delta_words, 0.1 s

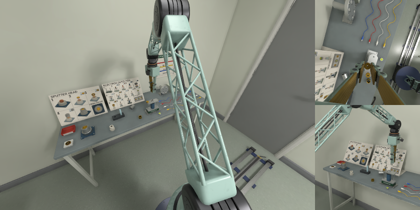R -48 526 947, -1 100 0, 62 0 -78, 25. Base. Camera 776, 0 61 80, 100 0 0

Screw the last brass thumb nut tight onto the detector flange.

R right 19 up 6 near 3 tipnear 1 ccw 20 close 25 B500500500
